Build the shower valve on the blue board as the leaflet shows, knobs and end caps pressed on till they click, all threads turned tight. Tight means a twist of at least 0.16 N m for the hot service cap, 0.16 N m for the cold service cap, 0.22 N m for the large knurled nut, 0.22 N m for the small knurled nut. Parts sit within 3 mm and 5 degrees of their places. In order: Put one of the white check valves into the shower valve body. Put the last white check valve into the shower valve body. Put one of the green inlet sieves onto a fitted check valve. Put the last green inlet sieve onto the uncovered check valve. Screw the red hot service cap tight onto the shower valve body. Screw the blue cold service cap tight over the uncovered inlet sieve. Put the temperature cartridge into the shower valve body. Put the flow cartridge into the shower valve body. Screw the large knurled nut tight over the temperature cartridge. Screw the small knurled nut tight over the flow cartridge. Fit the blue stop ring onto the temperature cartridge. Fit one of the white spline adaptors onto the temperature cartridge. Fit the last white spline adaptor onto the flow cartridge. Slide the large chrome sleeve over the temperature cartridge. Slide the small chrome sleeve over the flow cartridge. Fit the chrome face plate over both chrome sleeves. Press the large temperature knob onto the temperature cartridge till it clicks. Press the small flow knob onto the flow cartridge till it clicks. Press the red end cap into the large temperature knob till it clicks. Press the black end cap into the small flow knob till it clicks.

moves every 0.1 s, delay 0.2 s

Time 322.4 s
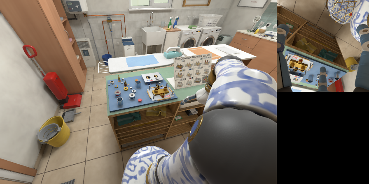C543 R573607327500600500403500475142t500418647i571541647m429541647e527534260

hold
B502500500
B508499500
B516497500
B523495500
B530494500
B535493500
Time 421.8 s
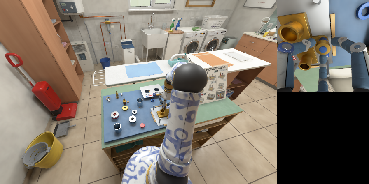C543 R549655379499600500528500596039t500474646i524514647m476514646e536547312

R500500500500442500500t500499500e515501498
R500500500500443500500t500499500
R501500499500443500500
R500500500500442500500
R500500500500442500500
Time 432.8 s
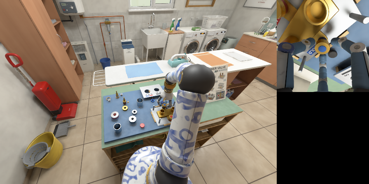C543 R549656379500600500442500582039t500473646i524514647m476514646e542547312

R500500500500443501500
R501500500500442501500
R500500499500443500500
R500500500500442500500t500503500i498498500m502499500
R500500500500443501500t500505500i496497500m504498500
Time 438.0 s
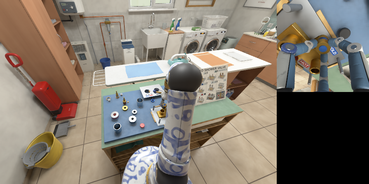C543 R550656379500600500576500565027t500479646i520509646m483513646e533547313

R500499499500498500500t500511495i483494492m513489492
R500499499500495500500t500502499i497499499m502497499
Rt500499500i501500500m499500500
Rt500499500i501500500m499500500
Rt500498500i501500500m498500500
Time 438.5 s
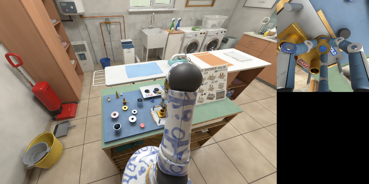C543 R550656379500600500574500568029t500478646i521510646m482514646e534547313

R500498500t500498500i501501500m498501500
R499488500500498500500t500498500i502501500m498501500
R495478501500496500500t500501501i499502500m500497501
R482473503500494500500t500502500i494499499m502495499
R468474505499491500500t500509497i486494495m511491495
R458482506499490500500t500501499i498499499m502498499
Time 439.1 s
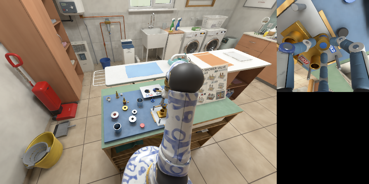C543 R549651379500600500571500570035t500475646i523512647m479515646e533546311

R454490508500490500500t500507498i493496497m508495497
R451494509500489500500t500497502i505503503m495503503
R451497508500489500500
R451497508500489500500
R451497508500490501500
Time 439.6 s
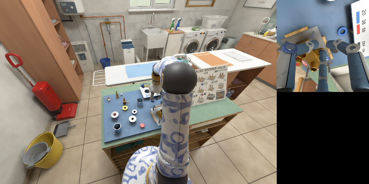C543 R526642383500600500557500582018t500482645i514508644m486508644e526544309

R451497508500490501500
R451497508500489500500
R451497508500489500500
R451497508500489501500
R452498508501490501500
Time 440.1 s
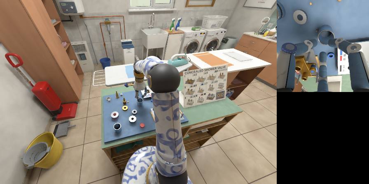C543 R498641387501600500539500592028t500478646i519511647m481511647e517548314

R454500507501490501500
R464504506500492500500
R476507504500494500500
R488505502501497501500
hold
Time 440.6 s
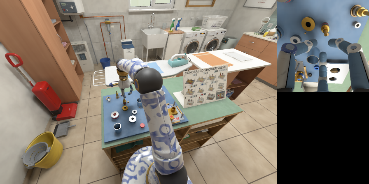C543 R473641391501600499521501598028t500478646i519511647m481511647e507556321

hold
hold
R500508500
R500516499500499500500
R500519499
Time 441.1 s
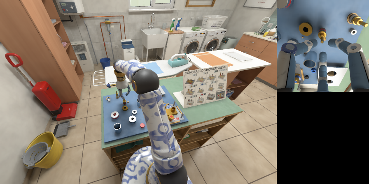C543 R470642392500600500518500598028t500478646i519511647m481511647e506557322

R500520500
R500518500
R500514500
R501509500
R501505500
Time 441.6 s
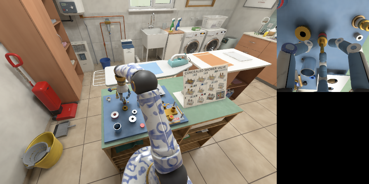C543 R470652391500600500517500599028t500478646i519511647m481511647e505560324

hold
hold
Rt500503500i497498500m502498500
Rt500508500i492495500m507496500
Rt500510500m508495500
Rt500504499i494497498m506497498
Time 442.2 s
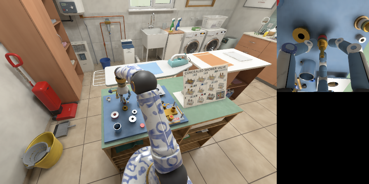C543 R470655392500600500517500598028t500478647i519511647m481511647e504560324

Rt500506497i491495495m509495495
Rt500509494i487492491m513493492
Rm512493493
Rt500508496i489494494m511494494
hold
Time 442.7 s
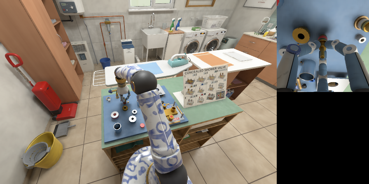C543 R470655391500600500517500598012t500486646i511506646m488507645e504560324

hold
R501488499500501500500
R504476498500503500500
R516470494500506500500
R529470489500508500500
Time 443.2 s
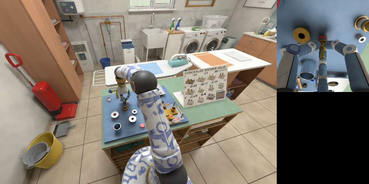C543 R470653391500600500518500598011t500486645i511506646m488507645e505559324

R538477484499509500500
R544486482499510500500
R547491482500510500500
R547493482499510500500
R546494482499510499500
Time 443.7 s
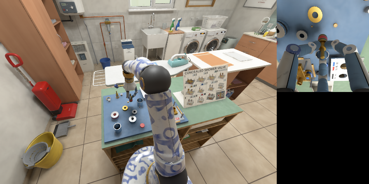C543 R487640385500600500533500594011t500486645i511506646m488507645e513548313

R546495482499510499500
R546494481499510500500
R546494482500509500500
R546494482500509499500
R546494481499510499500
